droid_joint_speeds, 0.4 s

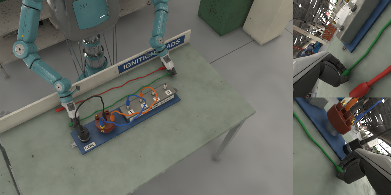R joints 27 39 -42 77 10 -46 37, 531 -371 15, 7 -24 -97, 100 -1 7, 10, tips 13 38 123, 21 63 125, 4 63 126. L joints 45 39 -74 80 8 -54 62, 533 284 16, 7 24 -97, -100 0 -7, 10, tips 13 -34 124, 21 -58 126, 5 -60 125. Torso joints 420. Base. Camera 1339 -440 1390, -45 30 -84, 54 84 2

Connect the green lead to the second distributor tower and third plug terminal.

[-0.01, 0.07, 0.02, 0.15, 0.05, -0.09, 0.00, 1.00, -0.001, -0.007, 0.005, 0.000, 0.003, 0.002, 0.000, 0.000, 0.000, 0.07, 0.07, -0.05, 0.13, 0.07, -0.07, 0.02, 1.00, -0.001, 0.008, 0.007, 0.001, -0.003, 0.002, 0.000, 0.000, 0.000, 0.001, 0.000, 0.000, 0.000]
